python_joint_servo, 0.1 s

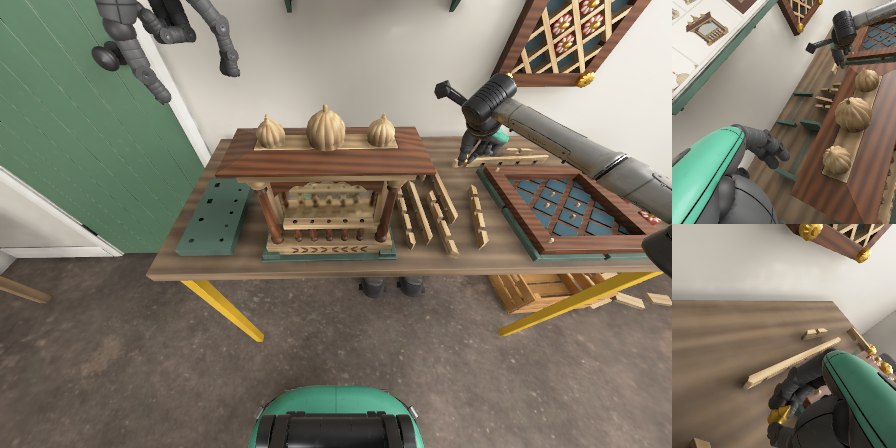R joints 85 43 -69 76 -145 86 -96, 689 -342 68, 10 -1 -100, 59 -80 6, 9, tips 14 34 124, 24 58 126, 6 59 125, -10 40 61, -21 40 54. L joints 90 51 -34 110 91 -96 18, 481 165 328, -2 -11 -99, -78 62 -5, 72, tips 15 -3 124, 24 -90 125, 6 -91 125, -10 -41 66, -21 -39 59. Torso joints 169. Base. Head 0 38. Camera 181 0 424, 63 0 -78, 0 -100 0
right.servo_j([1.480, 0.759, -1.209, 1.324, -2.523, 1.494, -1.672])
right.gripper.move(0.009)
right.move_thumb(0.014, 0.034, 0.124)
right.move_index(0.024, 0.058, 0.126)
right.move_middle(0.006, 0.059, 0.125)
right.move_ring(-0.010, 0.040, 0.061)
right.move_little(-0.021, 0.040, 0.054)
left.servo_j([1.564, 0.898, -0.590, 1.923, 1.582, -1.676, 0.311])
left.gripper.move(0.072)
left.move_thumb(0.015, -0.003, 0.124)
left.move_index(0.024, -0.090, 0.125)
left.move_middle(0.006, -0.091, 0.125)
left.move_ring(-0.010, -0.041, 0.066)
left.move_little(-0.021, -0.039, 0.059)
torso.move(0.169)
base.move(0.000, 0.000, 0.000)
head.move(0.000, 0.668)

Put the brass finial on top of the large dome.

right.servo_j([1.515, 0.814, -1.188, 1.503, -2.463, 1.551, -1.743])
right.gripper.move(0.000)
right.move_thumb(0.016, 0.046, 0.121)
right.move_index(0.022, 0.051, 0.124)
right.move_middle(0.006, 0.053, 0.123)
right.move_ring(-0.010, 0.040, 0.058)
right.move_little(-0.021, 0.040, 0.052)
left.move_index(0.024, -0.091, 0.125)
left.move_little(-0.021, -0.040, 0.059)
head.move(0.003, 0.667)
